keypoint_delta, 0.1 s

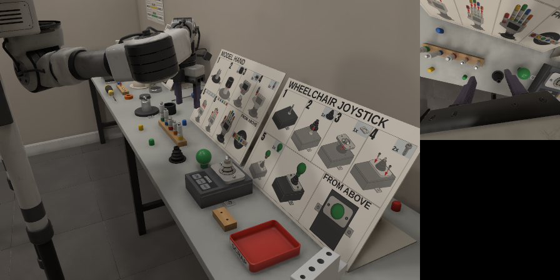R -85 378 1075, -1 100 0, 80 1 -60, 62. Base. Camera 541, -2 43 90, 100 4 0

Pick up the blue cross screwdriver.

R499500501501500499501499499 B510538500
